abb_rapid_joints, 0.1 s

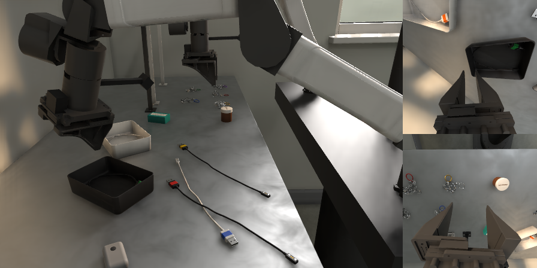R joints 4 25 89 67 88 7, 391 -265 109, -2 2 -100, 5 100 2, 75. L joints 6 61 34 66 88 61, 614 197 94, 33 -7 -94, -76 57 -31, 24. Camera 368 718 335, 7 -92 -39, -100 -6 -2
T_ROB_R: MoveAbsJ [4.3,25.3,89.1,66.7,88.5,6.9], vmax, fine, tool0;
T_ROB_R: g_MoveTo 75.0;
T_ROB_L: MoveAbsJ [6.0,60.8,33.6,65.8,87.8,60.6], vmax, fine, tool0;
T_ROB_L: g_MoveTo 24.0;

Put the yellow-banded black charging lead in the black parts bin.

T_ROB_L: MoveAbsJ [6.0,60.6,33.7,65.8,87.8,60.5], vmax, fine, tool0;
T_ROB_L: g_MoveTo 26.2;
